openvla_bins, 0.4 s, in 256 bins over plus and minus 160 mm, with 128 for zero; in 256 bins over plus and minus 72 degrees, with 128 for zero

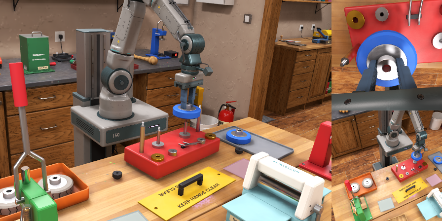R 80 -22 1312, -6 94 32, -69 20 -70, 31. Base. Camera 599, 7 -94 -33

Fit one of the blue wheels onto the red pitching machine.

127 145 134 128 128 128 3 128 128 128
